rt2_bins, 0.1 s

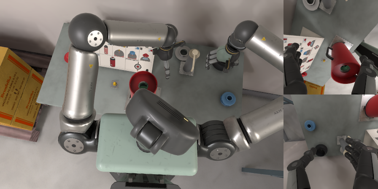R 443 -333 332, 0 0 -100, 15 99 0, 79, tips 0 -49 145, 23 48 147, 0 47 146, -23 47 147. L 464 -67 307, 3 -1 -100, -96 -29 -2, 126, tips 0 87 137, 23 -87 139, 0 -86 139, -23 -86 139. Base. Camera 0 15 1225, 30 1 -95, 5 -100 0

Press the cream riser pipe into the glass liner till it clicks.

0 128 128 128 128 128 128 97 128 128 128 128 128 128 128 128 128 128 128 128 128 128 128 128 128 128 0 128 128 128 128 128 128 128 128 128 128 128 128 128 128 128
